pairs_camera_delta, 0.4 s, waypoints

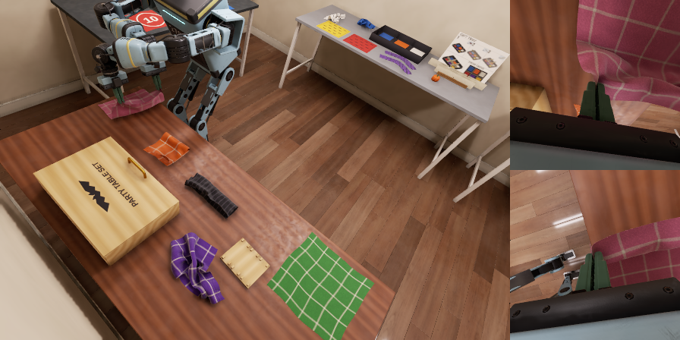R -488 -419 1386, 4 78 62, -69 47 -55, 2. L -624 -324 1273, 4 78 62, 68 -47 55, 2. Base. Camera 1005, 19 -62 -76

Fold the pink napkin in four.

R: position x=-4 y=-4 z=+1 rotation rx=-0.9 ry=+0.5 rz=-0.7 grip=-1 | L: position x=-4 y=-4 z=+1 rotation rx=-1.1 ry=+0.7 rz=-0.9 grip=-2 | base forward=+0 left=+0 turn_left=+0.0
